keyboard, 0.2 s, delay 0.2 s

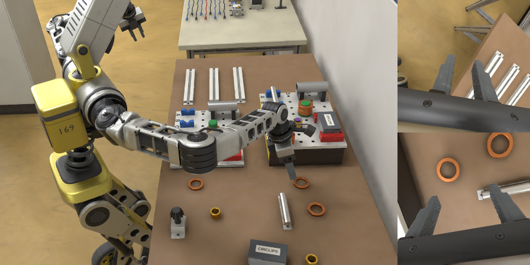R 226 868 933, 28 96 -1, -2 0 -100, 72. L -307 752 1673, 15 94 31, 92 -25 31, 26. Base. Camera 976, -4 61 79, 100 6 0

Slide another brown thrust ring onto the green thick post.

R> d22 f21 s30 j1
